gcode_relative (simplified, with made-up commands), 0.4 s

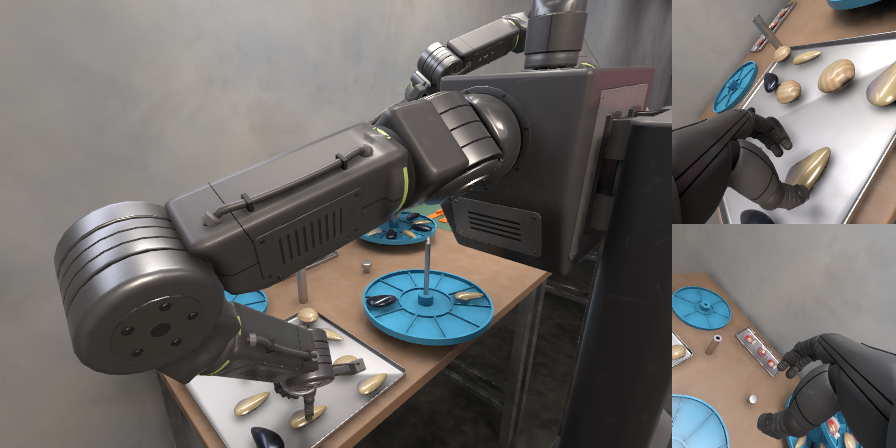R 413 -119 413, 0 0 -100, 98 17 0, 49, tips 13 9 104, 20 70 105, 5 70 105, -8 34 55, -18 33 50. L 272 286 42, 0 0 -100, -94 34 0, 41, tips 13 -13 105, 20 -65 105, 5 -66 105, -8 -34 55, -18 -33 50. Base. Camera -157 557 566, 71 -61 -35, -66 -75 -5

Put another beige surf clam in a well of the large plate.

T1 G91 G1 X0.0 Y0.0 Z0.0 A0.0 B0.0 C0.0 S49.3
T2 G91 G1 X-0.1 Y-0.1 Z-16.9 A0.0 B0.0 C0.0 S40.8
